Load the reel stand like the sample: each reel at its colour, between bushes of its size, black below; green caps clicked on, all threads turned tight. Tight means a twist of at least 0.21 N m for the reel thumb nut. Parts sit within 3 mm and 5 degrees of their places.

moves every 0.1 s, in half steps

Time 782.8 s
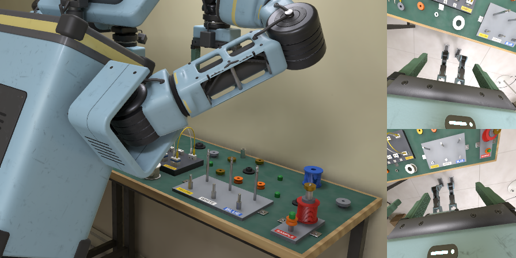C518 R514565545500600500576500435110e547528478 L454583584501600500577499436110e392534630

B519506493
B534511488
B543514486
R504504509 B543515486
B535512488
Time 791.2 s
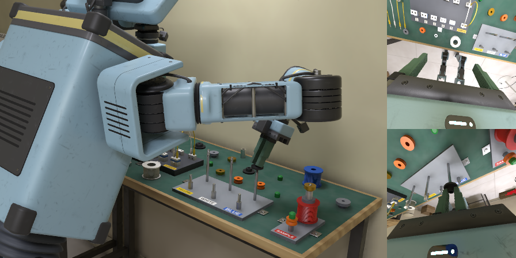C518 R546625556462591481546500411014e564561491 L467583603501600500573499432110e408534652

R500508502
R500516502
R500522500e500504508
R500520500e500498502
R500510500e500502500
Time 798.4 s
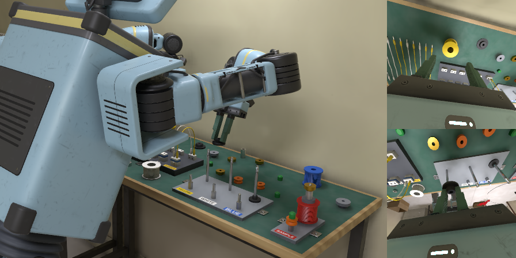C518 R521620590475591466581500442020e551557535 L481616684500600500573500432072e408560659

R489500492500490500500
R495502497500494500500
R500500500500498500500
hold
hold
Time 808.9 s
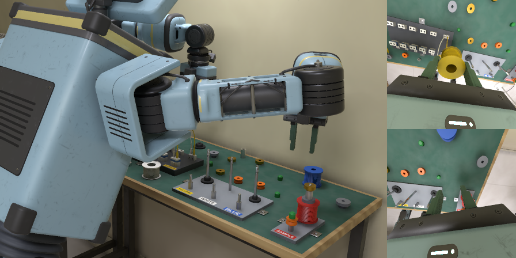C518 R577616562500600500592500461042e563556487 L505600614500600500573500432056e435547645

L535520405e558502456
L526542430500500498500
L515554456
L506546479
L502530492
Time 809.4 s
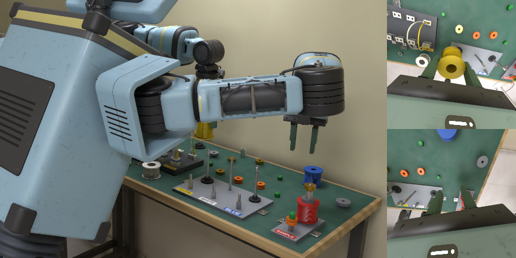C518 R577616562500600500592500461042e563556487 L511610597500600500573500432056e445551637

L500514500
hold
hold
L505502485
L511506467
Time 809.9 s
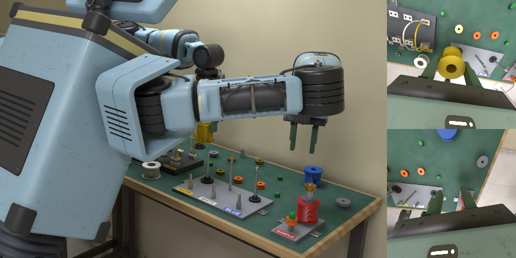C518 R577616562500600500592500461042e563556487 L512613596500600500573500432056e446553637

L515512454
L516522452
L510538469
L502552488e509522494
L498568500e506532499
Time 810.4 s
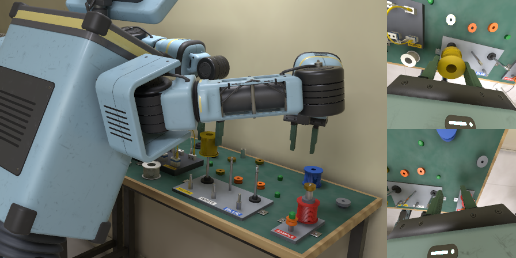C518 R578616562500600500592500461042e563556487 L514621587500600500573500432056e452557631

L500576500e504538501
L500568500e507538497
L500550500e505526497
L498536500
L498526500
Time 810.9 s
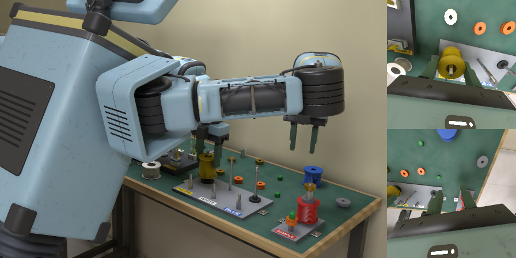C518 R577616562500600500592500461042e563556487 L514637587500600500573500432056e453565631

L500516500
L500514500
L500508500
hold
hold
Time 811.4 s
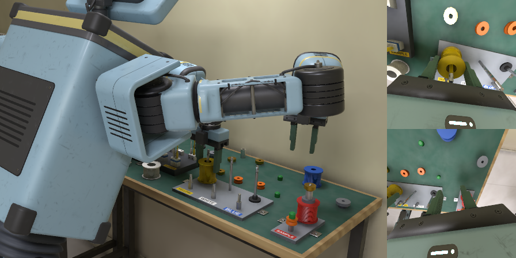C518 R577616562500600500592500461042e563556487 L514640587500600500573500432056e453567631

L500500500500500500513
hold
hold
hold
L500498500
L500482500
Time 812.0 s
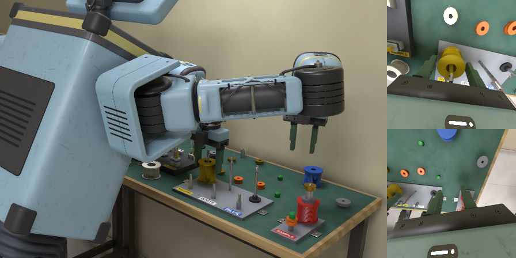C518 R577616562500600500592500461042e563556487 L514640587500600500573500432069e453567631

L499460504
L502434519
L505416536500500500479e483452515
L508426563e478458520
L511448588e473474525
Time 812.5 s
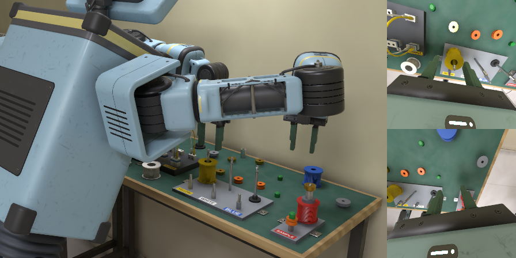C518 R577616562500600500592500461042e563556487 L515624595500600500573500432049e450558634

R500502500 L512468604
L513478611
L513492611
L515502609
L513518607
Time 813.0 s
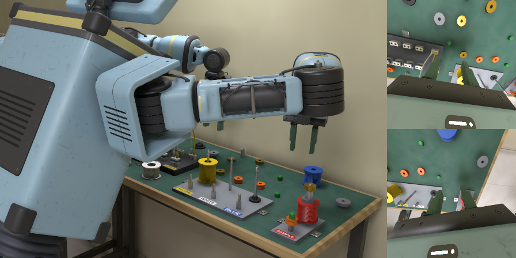C518 R577616562500600500592500461042e563556487 L519619621500600500573500432048e444559640

L512536602e502524502
L511560588e509532496
L509578565
L506586542
L504580523
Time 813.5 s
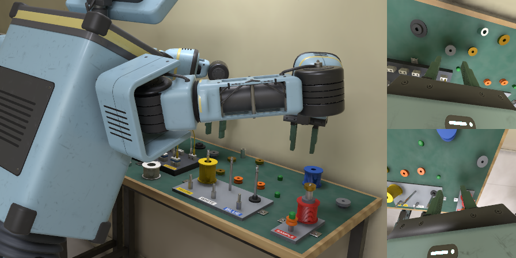C518 R577616562500600500592500461042e563556487 L522635645500600499573500432048e446569639

L502558509
L500534502
L500516500
hold
hold
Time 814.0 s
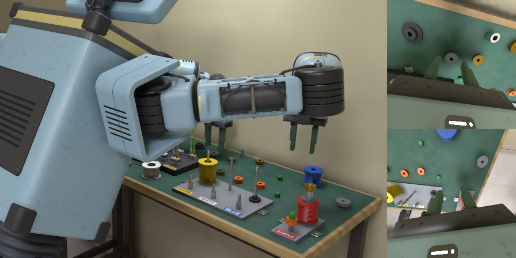C518 R577616562500600500592500461042e563556487 L522644646500600500573500432048e446575638

hold
L500512500
L500526500
L500530498
L500522500
L500514500
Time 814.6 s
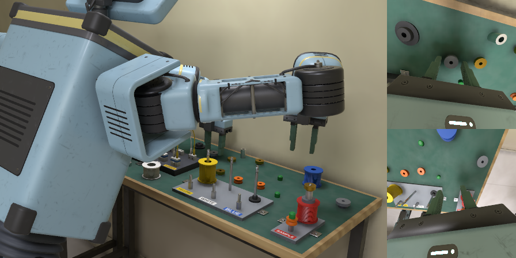C518 R577616562500600500592500461042e563556487 L522649646500600500573500432048e447578637

hold
hold
L500498500500500500460
L500498500500500500460
L500500500500500500460
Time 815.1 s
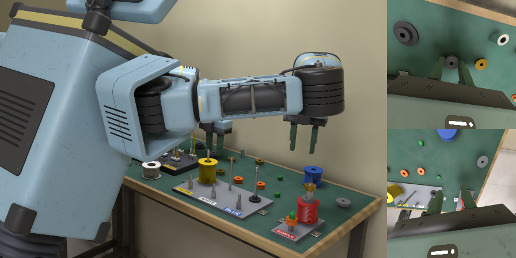C518 R577616562500600500592500461042e563556487 L522650646500600500573500432033e447578637

L500500500500500500467
hold
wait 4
L499484496
L498464487e496472509
L497444465e491456515
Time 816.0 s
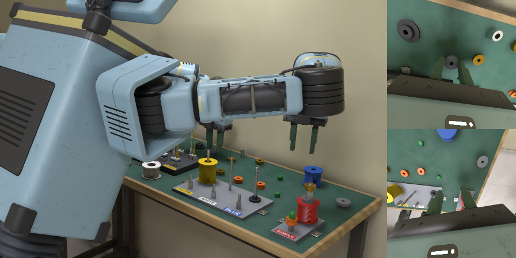C518 R577616562500600500592500461042e563556487 L522645644500600500573500432033e446575638

L492434439
L489432422
L489434414
L489440412
L490442408e508460491
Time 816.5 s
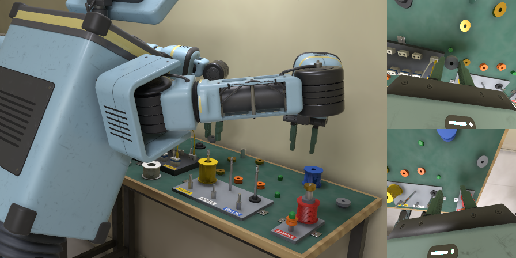C518 R577616562500600500592500461042e563556487 L519627622501600500573500432033e444564640

L490446406e511458486
L490446408
L490448406
L490452408
L490458416
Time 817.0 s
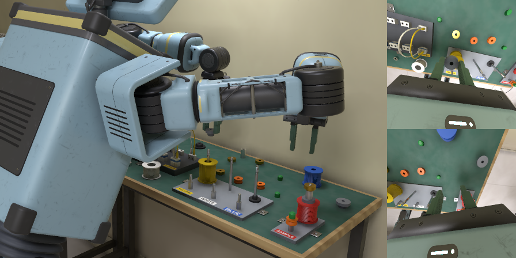C518 R577616562500600500592500461042e563556487 L516614597500600500573500432033e448554635

L492468429
L494482450e514482480
L496494471
L498500487
hold
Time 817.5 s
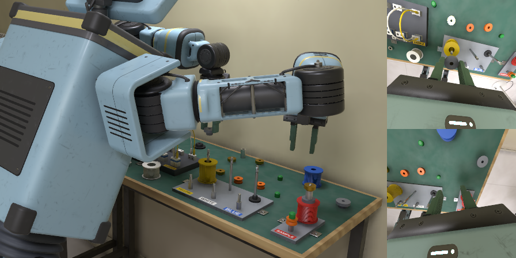C518 R577616562500600500592500461042e563556487 L514610587500600500573500432033e451551631

hold
hold
L500512498
L498526498
L498532498
L500530500
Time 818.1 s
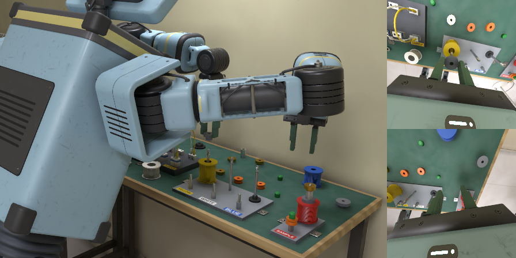C518 R577616562500600500592500461042e563556487 L514614587500600500573500432033e451553631

L500530500
L500530500
L500524500
L500516500
L500512500
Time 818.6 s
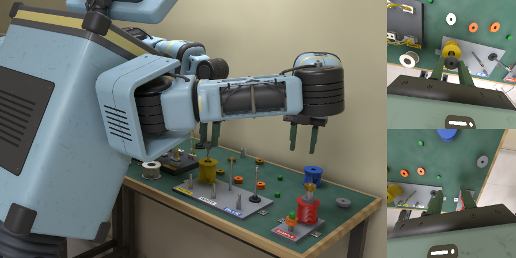C518 R577616562500600500592500461042e563556487 L514621587500600500573500432033e452557632

L500510500
L500506500
hold
hold
hold
L500508500
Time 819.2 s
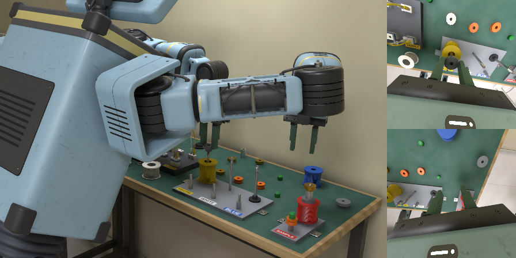C518 R577616562500600500592500461042e563556487 L514623587500600500573500432033e452558632

L500516500
L500522500
L500520500
L500512500e503496496
Le500492498
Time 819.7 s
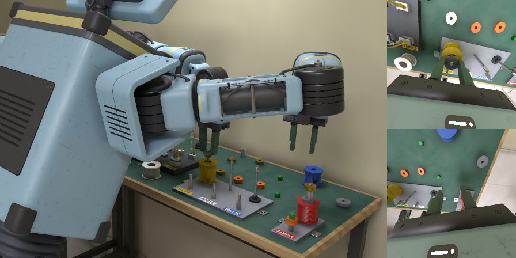C518 R577616562500600500592500461042e563556487 L514627587500600500573500432033e452560631

hold
hold
L500510500
L500518500
L500524498
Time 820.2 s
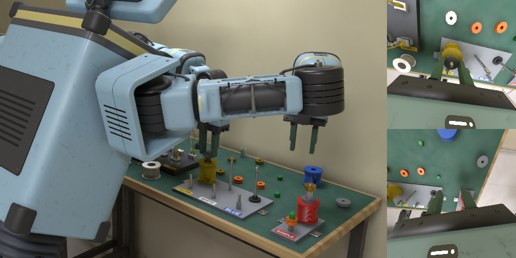C518 R577616562500600500592500461042e563556487 L514630587500600500573500432033e453561631

L500522498
L498520500
L498514500
L500508500
hold
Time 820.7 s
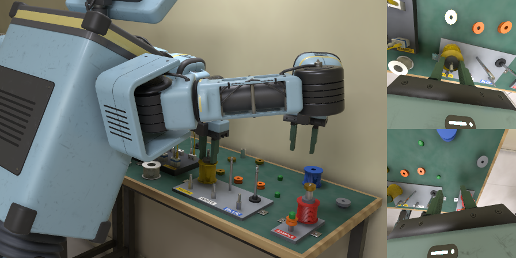C518 R577616562500600500592500461042e563556487 L514634587500600500573500432033e453563631

hold
hold
L500500500500500500512
hold
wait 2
L500490500
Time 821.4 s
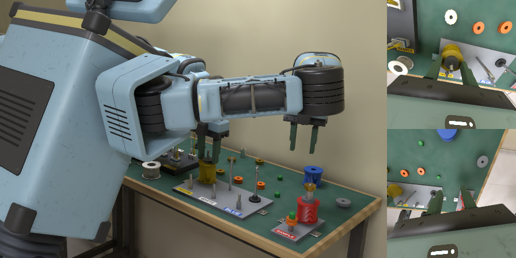C518 R577616562500600500592500461042e563556487 L514634587500600500573500432045e453563631

L498474500
L493450505
L482424511
L459418520500500500487e463450531
L434436534e444452546
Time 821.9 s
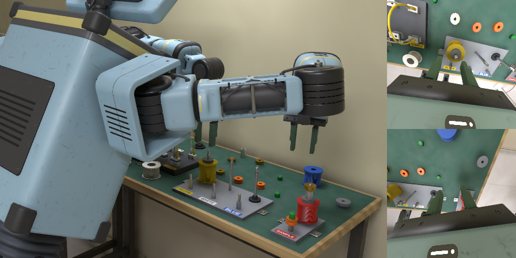C518 R578616562500600500592500461042e563556487 L510619589501600500573500432039e448555635

L416464544
L409490549
L405512548
L405524548
L407532547500500502500e413512546
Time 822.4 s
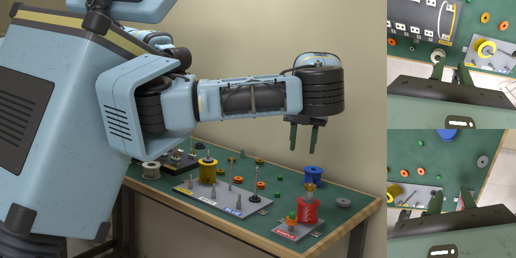C518 R577616562500600500592500461042e563556487 L486617602501600500573499432032e427553651

L409538547e411512539
L411542546
L414546544
L416556540
L423560540
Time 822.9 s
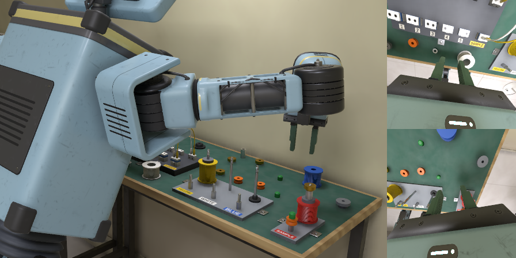C518 R577616562500600500592500461042e563555487 L465627613501600500573500432032e402559660

L435564532
L453566523e454528505
L473556513e475524503
L488540508e489518502
L497520504e498512500
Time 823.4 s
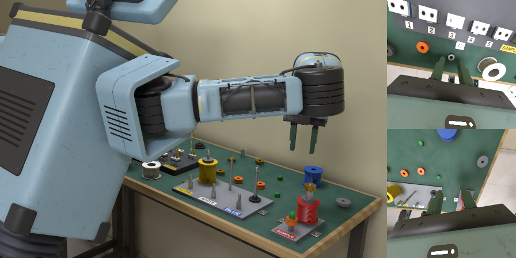C518 R577616562500600500592500461042e563556487 L451644620500600500573500432032e390567661

L498510500e504506499
hold
hold
hold
L502516500
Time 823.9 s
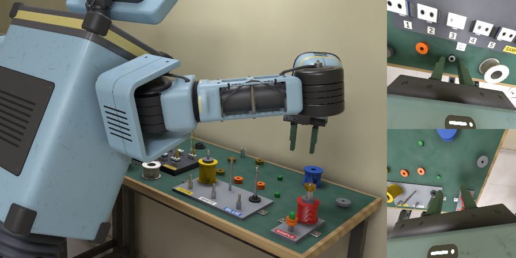C518 R577616562500600500592500461042e563556487 L451646620500600500573500432032e391567661

L502530498
L500534498
L498528500
L500516500
hold
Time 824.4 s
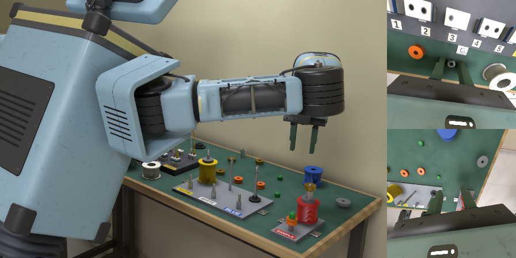C518 R577616562500600500592500461042e563556487 L451652620500600500573500432032e392571661

hold
L500498500500500500468
hold
hold
hold
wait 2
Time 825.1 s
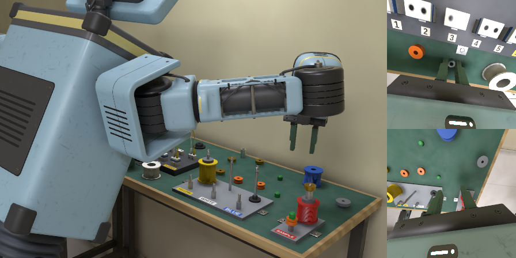C518 R577616562500600500592500461042e563556487 L452652620500600500573500432016e392571661

L500484500
L502464498
L511438494
L522420490e516454499
L540414482e537448497
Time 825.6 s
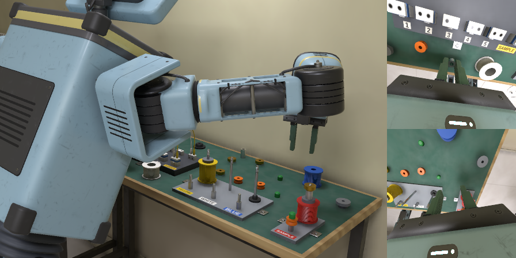C518 R577616562500600500592500461042e563556487 L454640619500600500573500432016e393565661

L555420472e556452493
L566432466e572462488
L577442462e583464482
L582452459
L586460458
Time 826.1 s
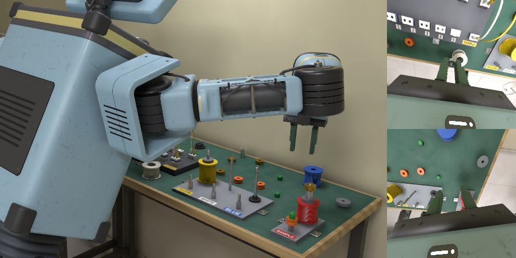C518 R577616562500600500592500461042e563556487 L472622609500600500573500432016e413555657

L588464458
L588472456
L591474455e585484454
L591478455
L591482455
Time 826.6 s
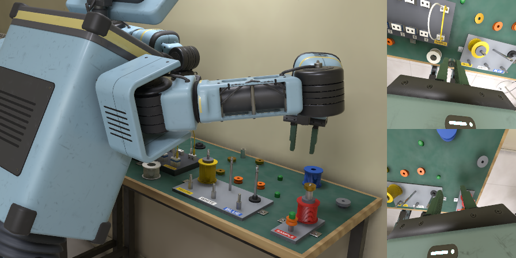C518 R577616562500600500592500461042e563556487 L496614597499600500573500432016e436551645

L588488456
L577498462
L564508468e551504451
L538516481
L518518491
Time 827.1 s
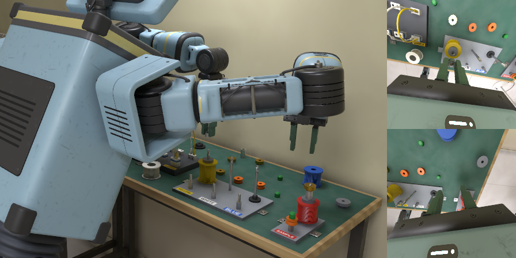C518 R578616562500600500592500461042e563556487 L514614588500600500573500432016e451552632

L504514499
hold
hold
hold
L498512500
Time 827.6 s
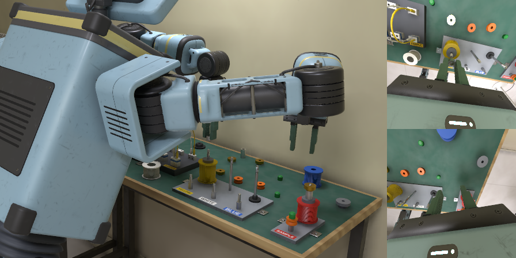C518 R577616562500600500592500461042e563556487 L515616587500600500573500432016e452554631

L498526498
L498532498
L500528500
L500524500
L500520500
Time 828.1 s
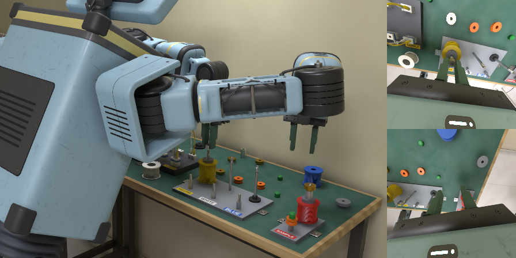C518 R577616562500600500592500461042e563556487 L514624587500600500573500432016e452558632

L500522500
L500526500
L500524500
L500520500
L500512500
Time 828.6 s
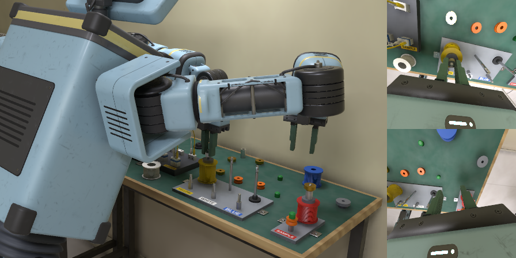C518 R577616562500600500592500461042e563556487 L514629587500600500573500432016e453561632

hold
hold
L500508500
L500514500
hold
L500502500
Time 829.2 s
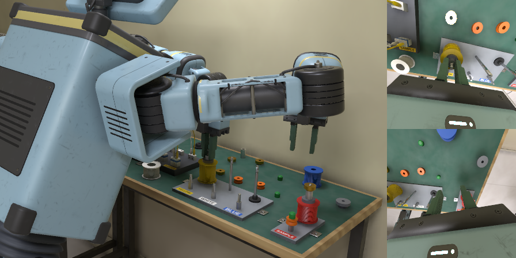C518 R577616562500600500592500461042e563556487 L514631587500600500573500432016e453562631

hold
hold
L500502500500500500513
hold
hold
hold
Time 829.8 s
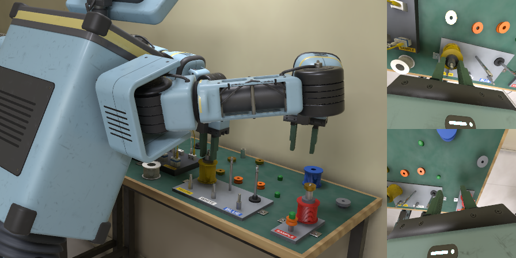C518 R577616562500600500592500461042e563556487 L514632587500600500573500432029e453563632

L500490500
L500472500
L488448508e488466510
L469428520e468450526
L446426534500500500513e449450543
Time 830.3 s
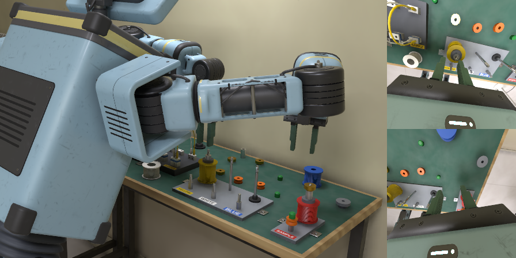C518 R578616562500600500592500461042e563556487 L510619590501600500573500432029e449556634

L423448548e432464556
L409472555
L405492559
L404504560
L404512560e402504552
